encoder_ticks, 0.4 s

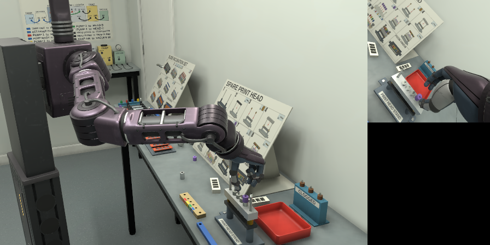R joints 115 118 -104 74 104 -64 -46, 236 -644 150, 4 -1 -100, 100 -6 4, 27, tips 12 19 104, 20 59 105, 5 59 105, -8 33 56, -18 33 50. Torso joints 719. Base. Camera -289 -1178 559, 53 79 -33, 82 -57 -3
3352,3392,861,2885,3229,1315,1527,27,12,19,104,20,59,105,5,59,105,-8,33,56,-18,33,50,719,0,0,2048

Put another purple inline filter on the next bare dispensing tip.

3317,3428,923,3097,3152,1331,1675,27,12,19,104,20,59,105,5,60,105,-8,33,56,-17,33,50,719,0,0,2048
